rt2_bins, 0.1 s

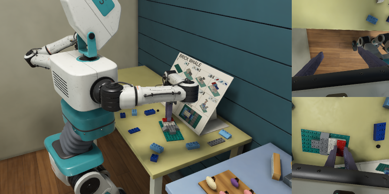R 484 -100 828, 1 0 -100, 45 89 0, 24. L 220 440 972, 0 0 -100, 0 -100 0, 128. Base. Camera -353 -968 1569, 54 71 -45, 80 -61 1

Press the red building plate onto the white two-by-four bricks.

0 129 127 128 128 127 122 255 128 128 128 128 128 128 0 128 128 128
